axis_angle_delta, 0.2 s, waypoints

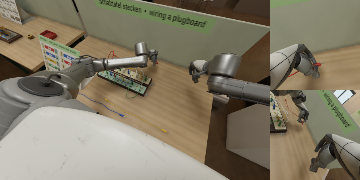R 597 -101 1028, 9 -17 -98, 86 51 0, 12, tips 16 31 122, 18 71 123, 7 47 80, -11 43 71. L 725 155 918, 8 -41 -91, -99 -17 -1, 0, tips 18 -39 122, 19 -62 124, 7 -48 68, -11 -47 60. Base. Head 27 59. Camera 117 31 1500, 46 23 -86, 45 -89 0

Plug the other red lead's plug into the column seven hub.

right position: 0.0 0.0 0.0; rotation: -0.97 0.23 0.06 0.1; gripper: 1.2; thumb: 0.0 0.0 0.0; index: 0.0 0.0 0.0; middle: -0.1 0.0 0.0; ring: 0.0 0.0 0.0
left position: -1.5 1.5 5.3; rotation: 0.92 0.14 -0.37 13.6; gripper: 0.0; thumb: 0.1 -1.2 -0.4; index: 0.2 1.2 -0.6; middle: 0.0 0.0 0.0; ring: 0.0 0.0 0.0
base: 0.0 0.0 0.0
head: -0.1 0.0
